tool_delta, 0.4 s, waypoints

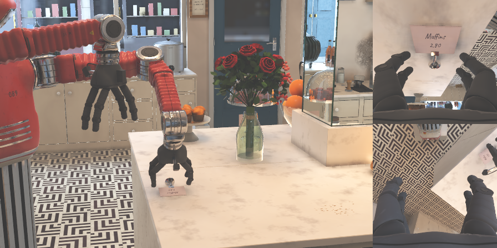R -201 297 1339, 0 100 0, 57 0 82, 126, tips 18 -74 147, 18 74 147, -18 74 147, -18 -74 147. L -58 565 1645, -7 91 42, -99 0 -16, 99, tips 18 58 147, 18 -57 147, -18 -57 147, -18 57 147. Camera 604, 0 23 97, 100 1 0

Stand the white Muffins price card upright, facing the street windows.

L507500516500500500501t500500500i500500500m500500500r500500500
